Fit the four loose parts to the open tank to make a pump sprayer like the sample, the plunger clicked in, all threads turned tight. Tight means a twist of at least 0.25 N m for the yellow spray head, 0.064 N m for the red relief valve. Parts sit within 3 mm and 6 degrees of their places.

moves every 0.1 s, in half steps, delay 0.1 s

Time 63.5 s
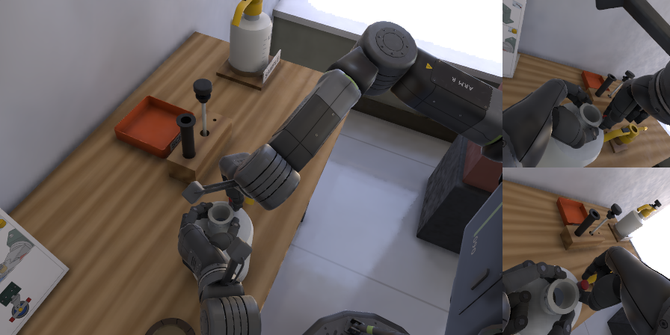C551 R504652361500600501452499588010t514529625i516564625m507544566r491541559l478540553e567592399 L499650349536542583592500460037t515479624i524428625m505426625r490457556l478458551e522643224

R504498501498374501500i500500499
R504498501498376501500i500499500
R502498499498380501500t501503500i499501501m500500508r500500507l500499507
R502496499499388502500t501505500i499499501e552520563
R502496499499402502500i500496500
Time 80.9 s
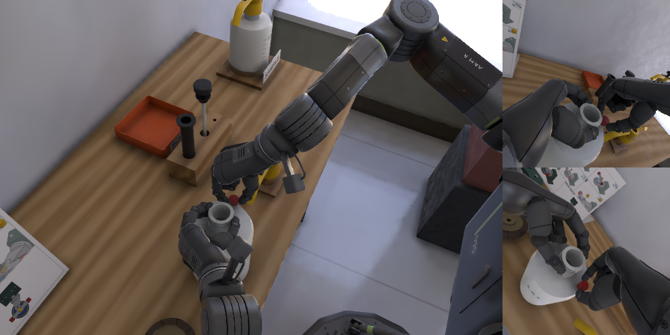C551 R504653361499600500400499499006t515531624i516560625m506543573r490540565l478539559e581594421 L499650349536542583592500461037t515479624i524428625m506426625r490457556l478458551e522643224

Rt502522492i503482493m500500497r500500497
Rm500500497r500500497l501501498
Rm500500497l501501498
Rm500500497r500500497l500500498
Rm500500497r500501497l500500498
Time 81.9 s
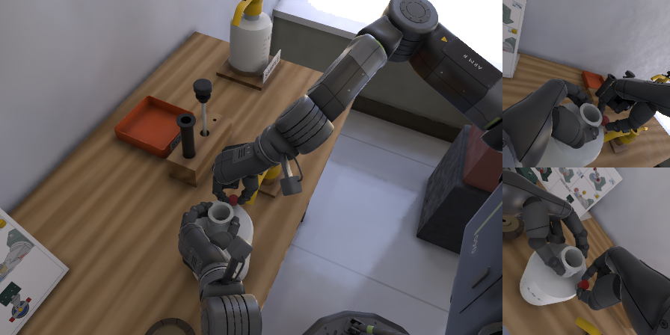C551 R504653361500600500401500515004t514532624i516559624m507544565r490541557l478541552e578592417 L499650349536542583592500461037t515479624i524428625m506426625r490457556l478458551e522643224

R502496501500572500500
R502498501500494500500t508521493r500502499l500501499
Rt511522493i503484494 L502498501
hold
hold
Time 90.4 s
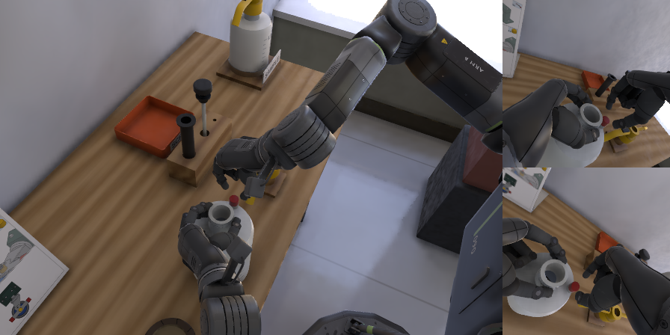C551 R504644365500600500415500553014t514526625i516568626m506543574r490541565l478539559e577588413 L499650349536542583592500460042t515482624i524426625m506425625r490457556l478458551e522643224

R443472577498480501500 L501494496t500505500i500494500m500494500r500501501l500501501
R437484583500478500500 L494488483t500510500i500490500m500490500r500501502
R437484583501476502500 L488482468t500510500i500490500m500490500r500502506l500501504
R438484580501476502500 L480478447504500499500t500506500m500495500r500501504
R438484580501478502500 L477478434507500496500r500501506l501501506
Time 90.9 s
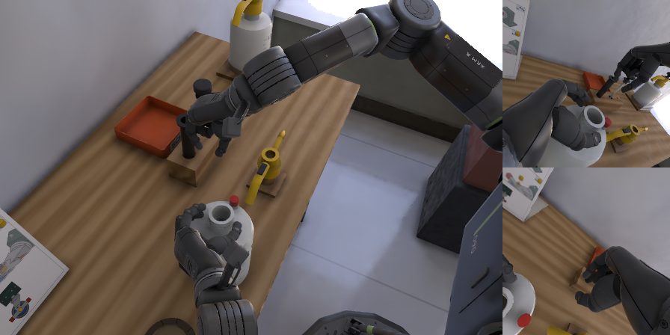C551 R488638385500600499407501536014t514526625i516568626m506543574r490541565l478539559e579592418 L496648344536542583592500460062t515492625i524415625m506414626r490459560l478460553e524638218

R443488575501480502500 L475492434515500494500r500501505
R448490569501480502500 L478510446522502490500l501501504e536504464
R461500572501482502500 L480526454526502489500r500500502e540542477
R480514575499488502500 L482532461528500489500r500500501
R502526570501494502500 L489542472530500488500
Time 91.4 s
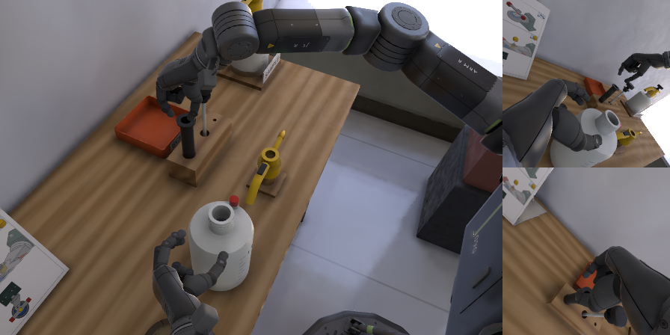C551 R475636404500600499402500519014t514526625i516568626m506543574r490541565l478539559e576598416 L490649329539525589592500460064t515493625i524414625m506414625r490460565l479461559e534642209

R514524554501496502500 L496552486530500488500
R514516531 L504558499524500490500
R509508512500500500500 L508550508518500491500
L509534510513500495500
L506516507
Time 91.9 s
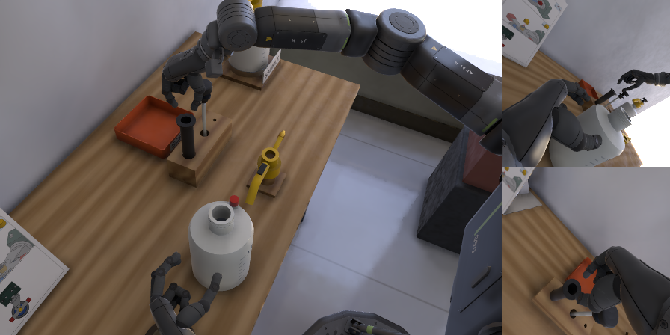C551 R476641414500600499401500517014t514526625i516568626m506543574r490541565l478539559e578601420 L489661327540501592592499460064t515493625i524414625m506414625r490460566l479461559e545665216

hold
hold
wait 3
R502498501 L505496503
hold
hold
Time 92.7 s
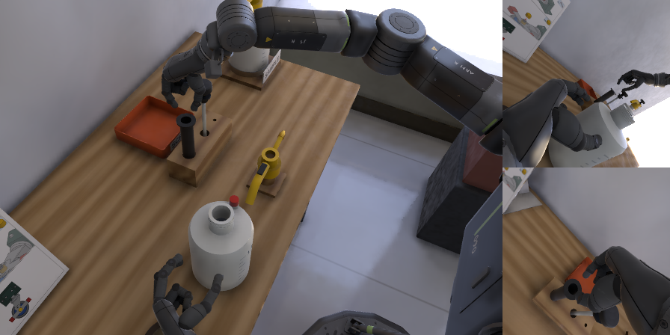C551 R476641413500600500401500517014t514526625i516568626m506543574r490541565l478539559e578601420 L490662328540500592592500460064t515493625i524414625m506414625r490460566l479461559e546666217

hold
Rt501499500i499502500
Rt500491501i500511502m499501511
Rt500478502i503524502m499512533
Rt500468499i506528500m498542547
Rt501471497i505524497m500555538
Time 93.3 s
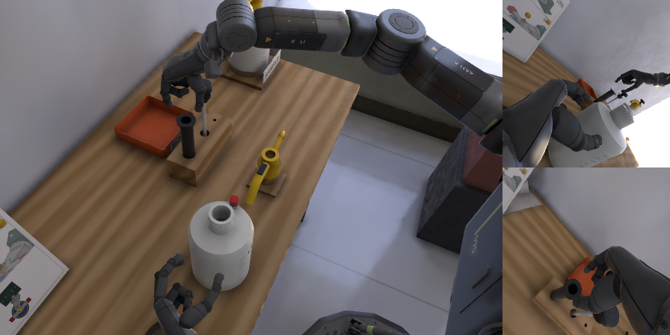C551 R476641413500600500401500517053t514505627i518591628m505556609r490541565l478539559e578601420 L490662328540500592592500460064t515493625i524414625m506414625r490460566l479461559e546666217

Ri505515497m501547517
Rm502527502
hold
Ri501502499
hold
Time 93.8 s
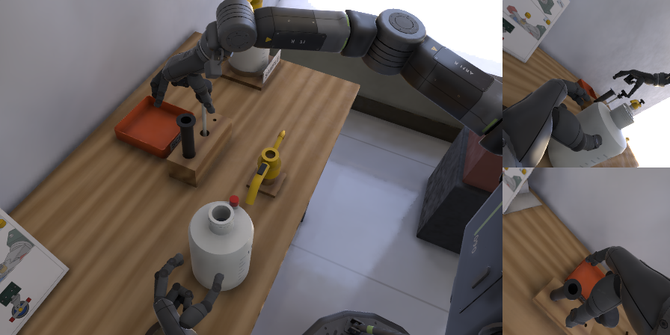C551 R476641413500600500401500517096t515488623i523603625m506606626r490541565l478539559e578601420 L490662328540500592592500460064t515493625i524414625m506414625r490460566l479461559e546666217

Lt500501500i500497500m500499500
Lt500511500i500486497m500492499r500500506l500500501
Lt497526495i499471490m499483496r498493527l500500515
Lt498534487i497468487m498466488r496456547l497480540
Lt500530484i497473486m498466485r498422535l492439539
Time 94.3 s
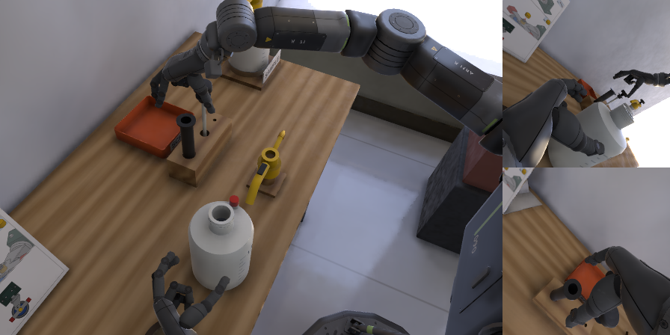C551 R476641413500600500401500517096t515488623i523601626m506606626r490541565l478539559e578601420 L490662328540500592592500460096t513517620i523387617m505395621r489451596l479461579e546666217

Lt501519486i498483490m499478489r501420509l490419510
Lt502508492m500488493r498456494l491438487
Lm500495497r500484493l499473483
Lt501501499r499493496l501491490
R504506501t500510502i501497500m500495500 Ll501495494
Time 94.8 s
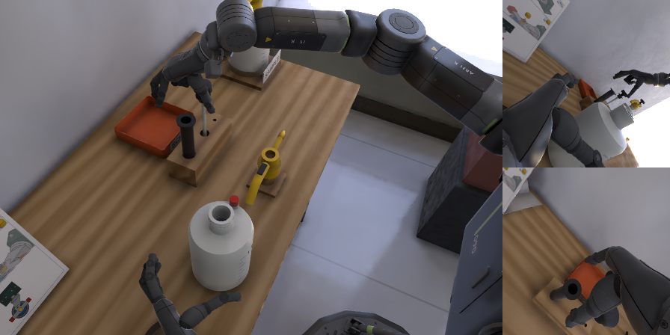C551 R476641413500600500401500517096t515488623i523601626m506606626r490541565l478539559e578601420 L490662328540500592592500460096t515536606i521370607m504370608r488373607l469378587e546666217

R504522501t500516502i501492500m500489500
R505536503t500515501i500492499m500489500
R503538503t499510500m500489500
R502534501t499509499i500494499m500488500
R502530499t500504500i500496500m500489500
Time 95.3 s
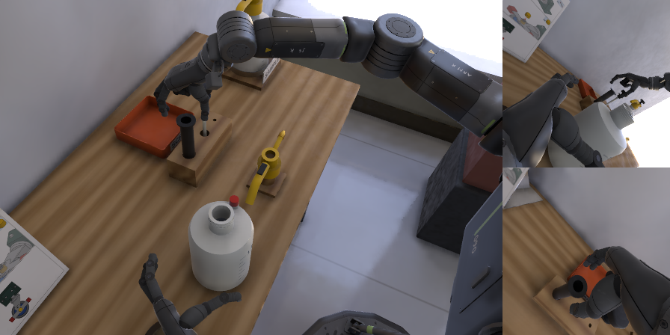C551 R476650414500600500401500517068t515507625i523590625m506590626r490541565l478539559e579605421 L490662328540500592592500460096t515536606i521370607m504369608r488370605l469375583e546666217

R504520501t500504500i500495500m500495500
R504510501t500502500i500495500m500497500
Ri500495500
Rt500502500i500499500m500497500
Rt500508499i500497500m500494499r500500499l501500498
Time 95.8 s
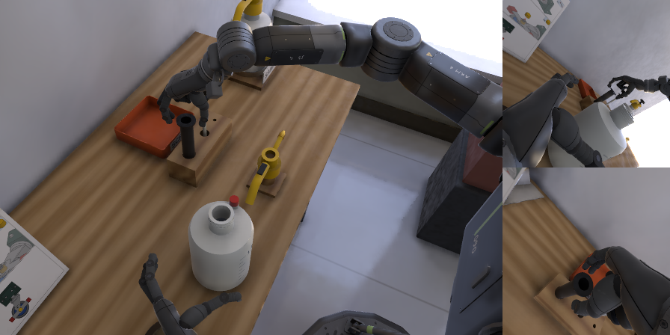C551 R476653414500600499401500517057t515511625i523583625m506583626r490541565l478539559e579606421 L490662328540500592592500460096t515536606i521370607m504369608r488370605l469375583e546666217

Rt500504500i500495500m500495500r500499501l501500500
Rt500507500i500490500m500492500
Rt500510500i500488500m500488500
Rt500510500i500488500m500489500
Rt500502500i500495500m500500499
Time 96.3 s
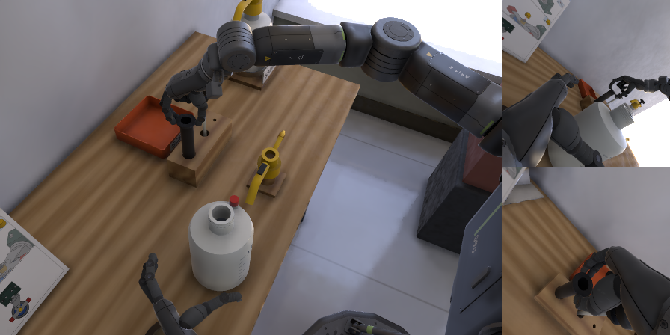C551 R476653414500600500401500517036t515520625i524572626m506571626r490540566l479539559e579606421 L490662328540500592592500460096t515536606i521370607m504369608r488370605l469375583e546666217

Rt501505499i500498499m500498499r500500499
Rt501514497i499496499m500495498r500500497l500500498
Rt502518496i499493498m500492498
Rt501513497i499493498m500494498r500500497l500500497
Rt501514497i499491498m500492498r500500497
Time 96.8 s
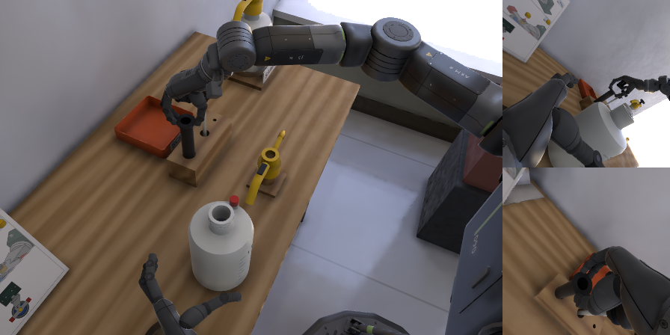C551 R476653414500600500401500517035t515521624i524572625m506571625r490540563l479539557e579606421 L490662328540500592592500460096t515536606i521370607m504369608r488370605l469375583e546666217

Rt501515497r500500497l501501498
Rr500500497l501501498
Rt501516497r500500497l500501498
Rm500492498l500500498
Rt501517496i499491498r500501497l500500498
R502484501l500501498
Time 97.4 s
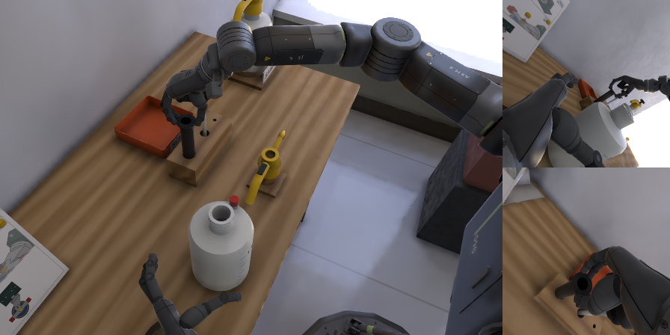C551 R476653414500600500401500517035t515521624i524571625m507570625r490540559l479540553e579606421 L490662328540500592592500460096t515536606i521370607m504369608r488370605l469375583e546666217

R502464501t501518496i499490498
R502438499t502518496m499491497r499501499l500501499
R504420499
R505408495500498500500t502519496i498490498r500502499
R507406488
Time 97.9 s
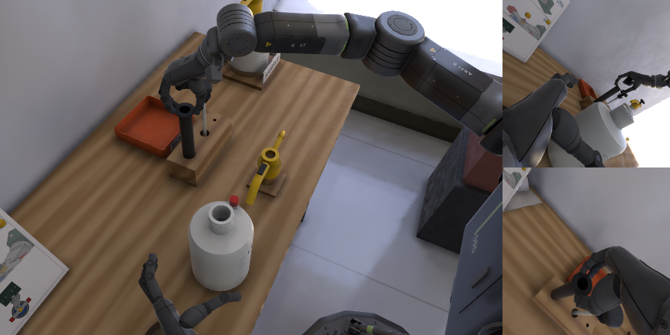C551 R476640414500600500401500517034t515521624i524571625m506570625r490541557l478542551e578599419 L490662328540500592592500460096t515536606i521370607m504369608r488370605l469375583e546666217

R514412467500496500500i498489498
R524418442500492500500t502520495m500491497
R530426424502488499500r499501500
R532430417500488500500
R534432415500488500500
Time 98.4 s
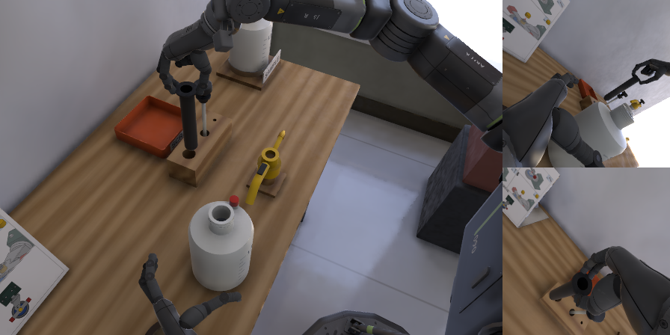C551 R481619401500600500401500510034t515522624i524571626m506570625r490543556l478542551e580589417 L490662328540500592592500460096t515536606i521370607m504369608r488370605l469375583e546666217

R534432415500490500500
R533436413500488500500
R534442408498488501500
R535456406498488499500
R538468401499488498500
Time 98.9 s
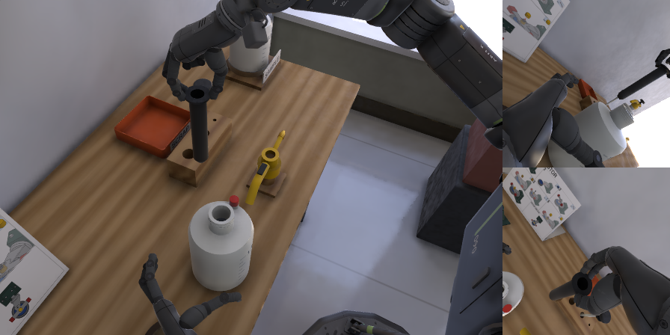C551 R489603377500600500400500500034t515522624i524571626m506570625r490543556l478542551e580579412 L490662328540500592592500460096t515536606i521370607m504369608r488370605l469375583e545666217

R538480401500488500500e498474476
R539486403500490500500e497474474
R534488417500492500500e495480474
R527490435500492500500e494486477
R517494461
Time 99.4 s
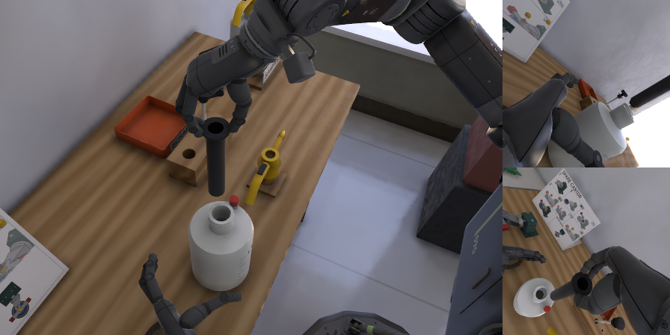C551 R498599353500600501400500491034t515522624i524571626m506570625r490543556l478542551e579574405 L490662328540500592592500460096t515536606i521370607m504369608r488370605l469375583e545666217

R510496483
hold
hold
hold
R501508504496500499500
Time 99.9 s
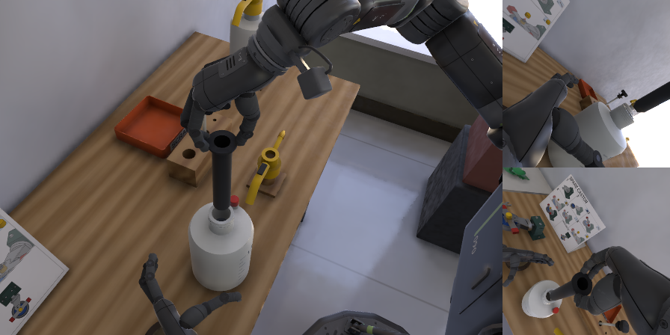C551 R499599350500600500401500490034t515522624i524571626m506570625r490543556l478542551e579573405 L490662328540500592592500460096t515536606i521370607m504369608r488370605l469375583e545666217

R502520506494500500500
R502532506
R503536503
R504546501
R504556501
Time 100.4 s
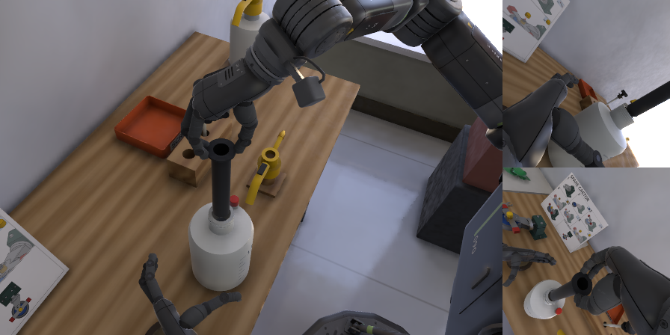C551 R499606350500600498401500490034t515522624i524571626m506570625r490543556l478542551e579578408 L490662328540500592592500460096t515536606i521370607m504369608r488370605l469375583e545666217

R504570501
R502580501
R502586501
R502586501
R504584501
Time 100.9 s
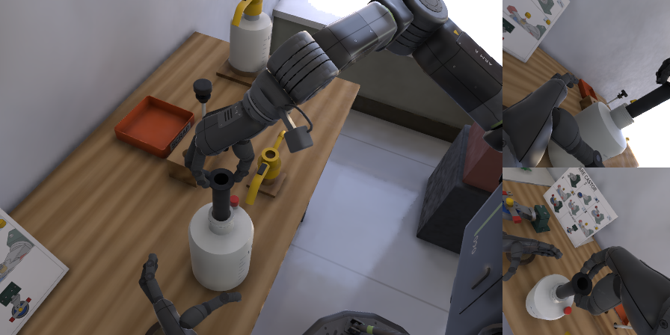C551 R499626350500600498401500490034t515522624i524571626m506570625r490543556l478542551e577587413 L490662328540500592592500460096t515536606i521370607m504369608r488370605l469375583e545666217

R504578501
R504560501
R502542501
R502530501
R502522501t501520495i498488497m501491497
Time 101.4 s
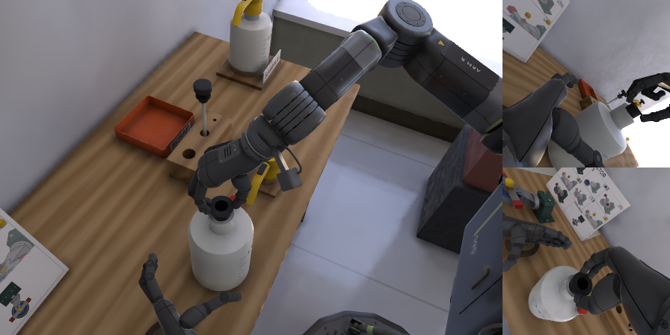C551 R499643350500600498401500490034t515522624i524571626m506570625r490543556l478542551e576594415 L490662328540500592592500460096t515536606i521370607m504369608r488370605l469375583e545666217

R502510501
hold
hold
R502498501
hold
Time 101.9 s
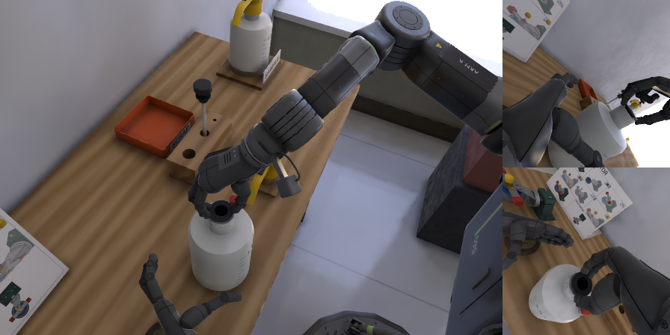C551 R499645350500600498401500490034t515521624i523571625m507570625r490543556l478542551e576595415 L490662328540500592592500460096t515536606i521370607m504369608r488370605l469375583e545666217

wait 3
R502498501
hold
hold
Rt500514497i499492498m500494498 Lt500497503i500504503m500504503r500503503l501503504
Rt500504500i500498500m500498500 Lt500495505i500506505m500506505r500505504l502504505
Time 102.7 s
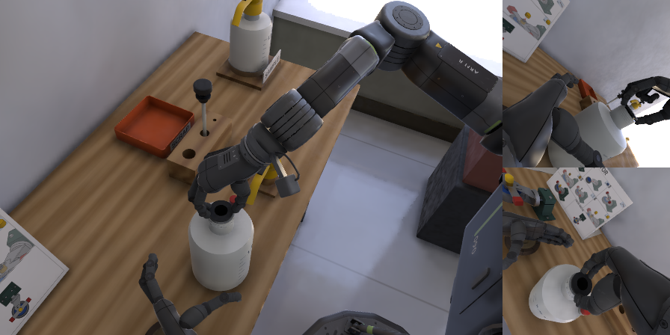C551 R499645350500600498401500490034t515521624i523571625m507570625r490543556l478542551e575595415 L490662328540500592592500460096t515536607i521370607m504370608r488370605l469375583e545666217

Rt500499500i500501500m500501500 Lr500505504l502504505
Rt500499500i500502500m500501500 Lt500496503i500505504m500505504r500505504l501504504
Rt500499500i500502500m500502500 Lt500497502
Rt500498500i500502500m500502500 Lt500497502
Rt500494500i500506500m500507500r500499502l500499501 Lt500499500i500501501
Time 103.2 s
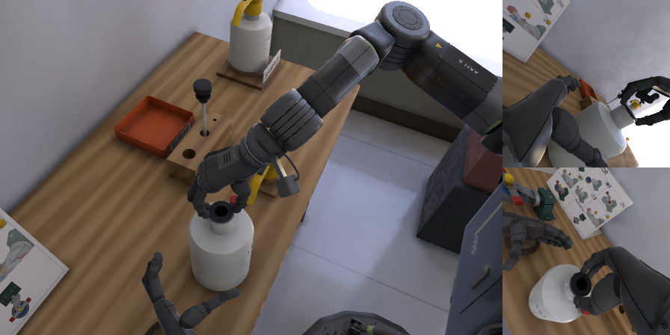C551 R499645350500600498401500490039t515519625i524574626m507572625r490543556l478542551e575595415 L490662328540500592592500460096t515530612i521378614m504377615r488377611l471381590e545666217

Rt500490500i500510500m500511500r500498503 Lt499500500
Rt500493500m500510500r501497505l501498505
Rr500499506l500499503 Lt500497502i500502501m500502500
Rl500499503 Lt500500501i500499499m499500500
Rr500500504l500500502 Lm500499500l500500501
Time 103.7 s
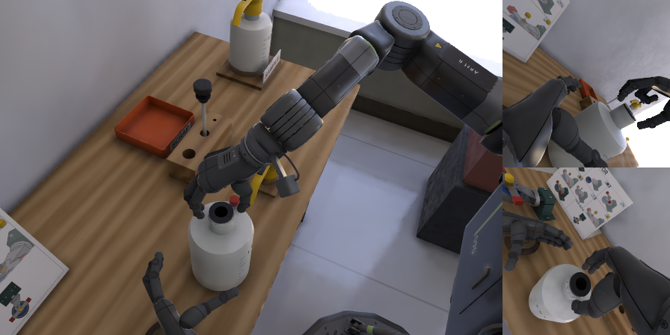C551 R499645350500600498401500490058t515510625i524584626m507584625r490540562l478540555e575595415 L490662328540500592592500460096t515528614i521380615m504379615r488377611l471381590e545666217

R504494501r500500502 L505498505t501500500i500499500r500502501
R505478505r500500502l501500502 L511504520t500496501i500502501m500501500l501501501
R510466514500504500500r500500501 L518510539t500498500i500502501m500502501
R522470544502516501500l500500502 L524514552501502502500t500497501i500502501
R537486571504528501500 L527516555t500501499i501500500
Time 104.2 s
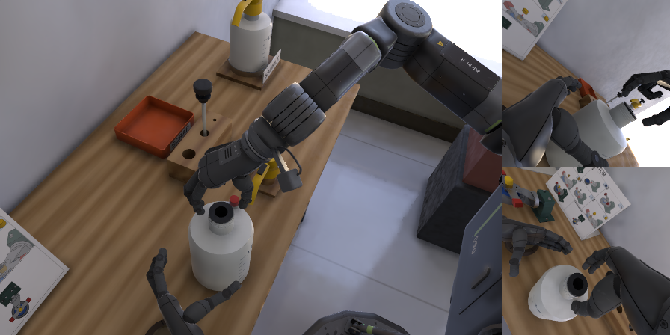C551 R500641352500600498400500492059t515510625i524584626m507584625r490541566l479539558e578592417 L492664333540500592592500460096t515525615i521380615m504379615r488379612l472382591e544668220

R545500587504534499500l500500501 L526512551
R546510591504536499500 L522508544
R545514594506536498500 L518504539t502501500
R546516591508534498500 L517502533t502498502i500502502m500502502r500502502l500502502
R546520591506532498500 L512500522t502492505i500507505m500508506r500507506l500507506
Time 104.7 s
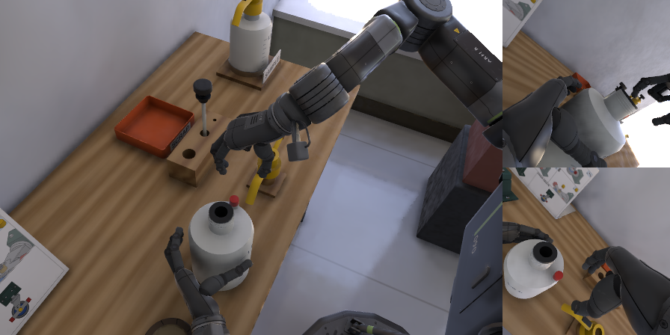C551 R511642375500600502403500523059t515510625i524584626m507584625r490540566l478539559e591591428 L497667345541500591591500459096t514526615i522380615m504379616r488379612l472382591e542671227

R546530591506530498500 Lt500489506i500511507m500511507r500511508l500510508
R543544586504520499500 Lt500496502i500500499m500500499r500504503l500504503
R539556577502510499500e553526536 L502496501t500498500i499499498m500497497
R535560570 Lt500497501
R532560560500502500500 L502498499t500495502i500502502m500501501r500503501l500501501
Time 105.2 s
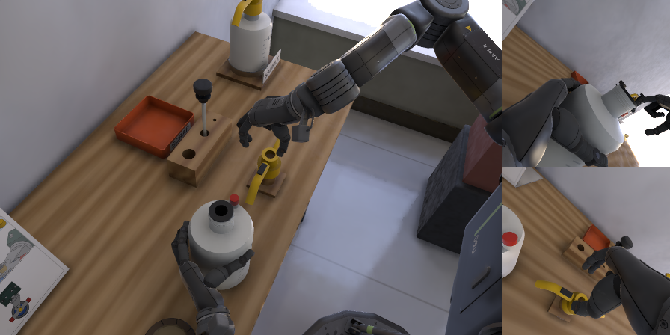C551 R521653398501600505408499540059t515510625i524584626m507584625r490540566l478539559e605597438 L498667347541500591591500459096t515520618i521384617m504383618r488385618l472389597e541671227

R525550547 Li500502502m500502501r500503501
R517534533
R510516516 L502498499t500495502i500503502m500502501l500502501
Li500503501
R502498499 Lm500502501l500501501
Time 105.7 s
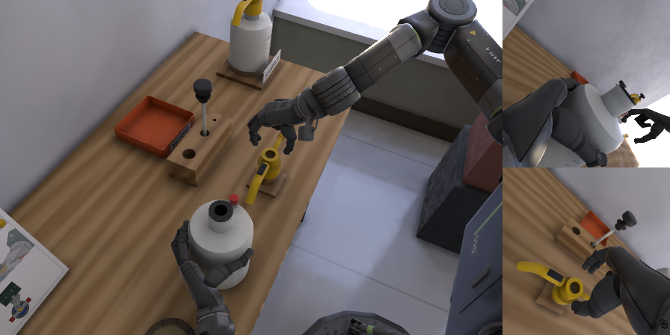C551 R526663407501600505409499541059t515510625i524584626m507584625r490540566l478539559e611602441 L498667347541500591591501459096t515519619i521385619m504385620r488386618l472392599e542671227

Lt500493502i500504501m500503501l500501501
hold
Li500503502
R499496498 Lm500502501
L501498498
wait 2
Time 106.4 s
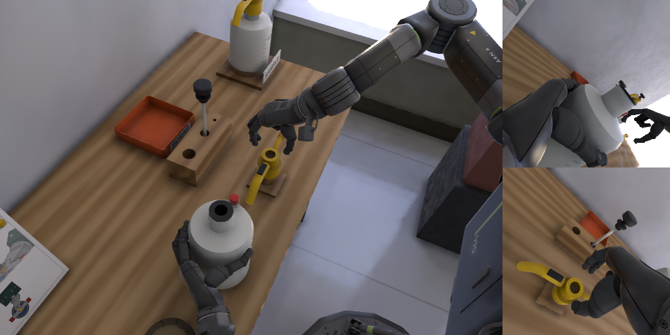C551 R525663407501600505409499541059t515510625i524584626m507584625r490540566l478539559e611602441 L498667347541500591591501459096t515518619i521385619m504385620r488386618l472393600e542671227

R502502499m500499500
R502514499t500502500i500499500
R502530501502502499500t501511499i500495500m499494499r500500498l501500499
R502536501t500503500i500499500m500498500r500499500l501500500
R502536501t501511499i500494499m500494499r500500499l500500499
R502532501t500495500i500501500m500502500r500500501l500500501
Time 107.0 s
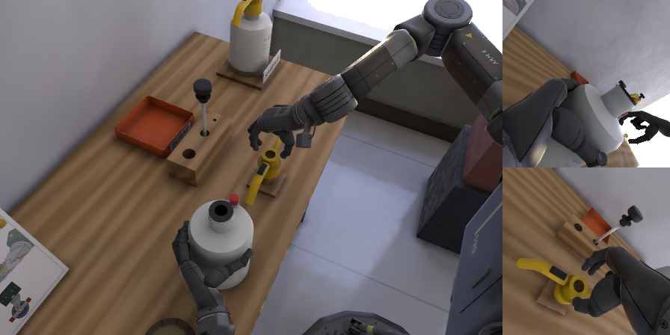C551 R525669407502600506409499542050t515516624i524581626m506580625r490540565l479539559e609605441 L498667347541500591591501459096t515518619i521385619m504385620r488386618l472393600e542671227

R502526501
R502514501
hold
hold
Rt500504500i500497500m500498500
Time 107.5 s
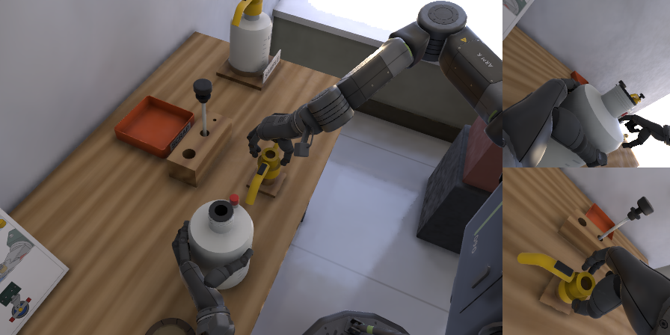C551 R526674407502600506409499542055t515512624i524581626m506582625r490540566l479539560e609607441 L498667347541500591591501459096t515518619i521385619m504385620r488386618l472393600e542671227

Rt500509500i500492500m500492500
Rt500513500i500488500m500489500
Rt500511500i500488500m500489500
Rt500502500i500499500m500501500
Rt501512497i499496498m500498498r500500498l500500498
Rt502524493i498490497m500492497r500500497
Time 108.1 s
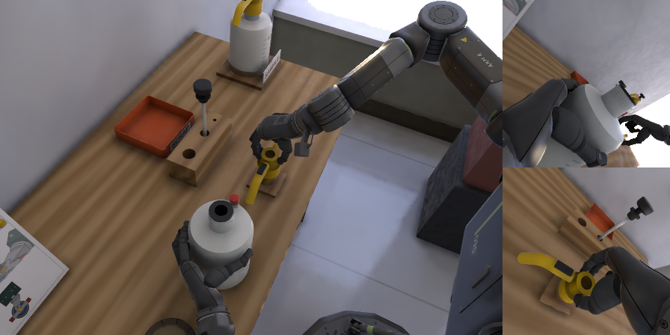C551 R526674407502600506409499542037t515520625i524572626m506573625r490540566l479539560e609607441 L498667347541500591591501459096t515518619i521385619m504385620r488386618l472393600e542671227

Rt503528491i498487496m500488496l501500497
Rr500500497
Rt503529491i499483496m499486496r500500497l501501498
R500494500r500500497l500500498
R499476498r500500497l500500498 Li499502501r500503501
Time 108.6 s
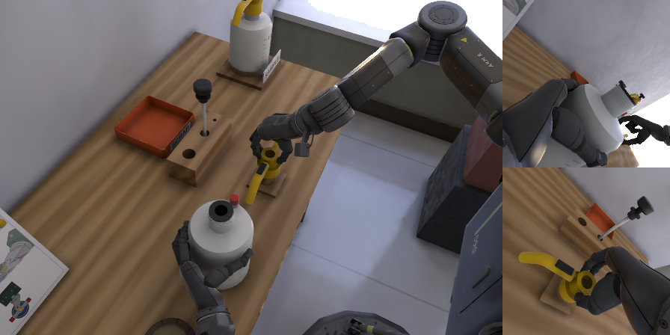C551 R526674407502600506409499542033t515523624i524571625m506571624r490540561l479540555e609607441 L498667347541500591591501459096t515518619i521385619m504385620r488386618l472393600e542671227

R499454496
R498436494t503530490r500501497l500501498
R498428492
R496424486498496499500e502458493
R492422477498490499500r499501499l500501498
